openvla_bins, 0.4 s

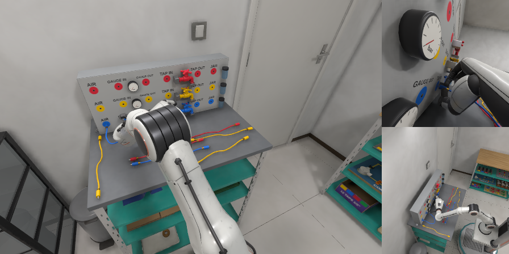R -96 -72 950, 40 5 92, 61 -76 -23, 0, tips 27 51 154, 26 79 157, 9 64 90, -15 61 80, -31 59 73. Base. Head -23 38. Camera 586, 0 -78 -62

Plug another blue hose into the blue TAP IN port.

127 126 130 132 129 132 0 129 132 126 129 125 126 128 128 128 128 128 128 128 128 128 128 128 128 128 128
